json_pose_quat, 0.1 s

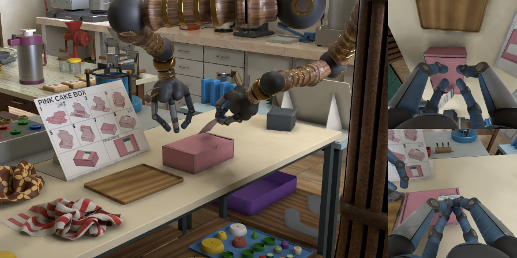R 583 -76 166, 81 -8 -58, -47 -66 -58, 1, tips 0 -9 179, 11 1 179, 0 11 178, -10 1 180. L 654 95 156, -5 -17 -98, 69 71 -16, 34, tips 0 27 179, 27 0 179, 0 -27 179, -27 0 179. Base. Camera -673 1507 734, 63 -72 -29, -75 -66 0
{"right": {"position": [0.583, -0.076, 0.166], "rotation": [0.157, -0.803, 0.379, -0.432], "gripper": 0.001, "thumb": [0.000, -0.009, 0.179], "index": [0.011, 0.001, 0.179], "middle": [0.000, 0.011, 0.178], "ring": [-0.010, 0.001, 0.180]}, "left": {"position": [0.654, 0.095, 0.156], "rotation": [0.010, 0.370, 0.925, -0.090], "gripper": 0.034, "thumb": [0.000, 0.027, 0.179], "index": [0.027, 0.000, 0.179], "middle": [0.000, -0.027, 0.179], "ring": [-0.027, 0.000, 0.179]}, "base": [0.000, 0.000, 0.000]}

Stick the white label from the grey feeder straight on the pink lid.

{"right": {"position": [0.589, -0.034, 0.165], "rotation": [0.152, -0.800, 0.386, -0.433], "gripper": 0.000, "thumb": [0.000, 0.000, 0.174], "index": [-0.002, 0.000, 0.171], "middle": [0.000, -0.001, 0.171], "ring": [0.005, 0.000, 0.171]}, "left": {"position": [0.654, 0.097, 0.156], "rotation": [0.011, 0.371, 0.924, -0.092], "gripper": 0.035, "index": [0.028, 0.000, 0.179]}}
